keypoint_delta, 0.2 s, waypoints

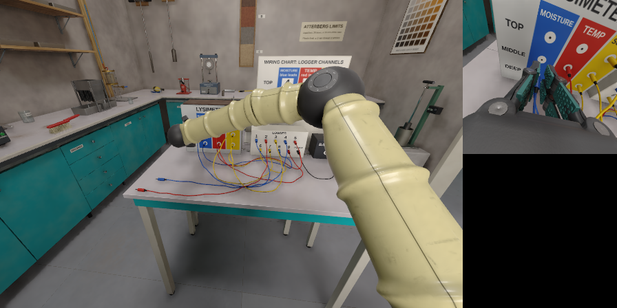R -160 325 808, 12 36 92, 99 -1 -13, 12. Base. Camera 1319, 0 47 88, 100 0 0

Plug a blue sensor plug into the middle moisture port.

R504499526512500499489501502 B500500500
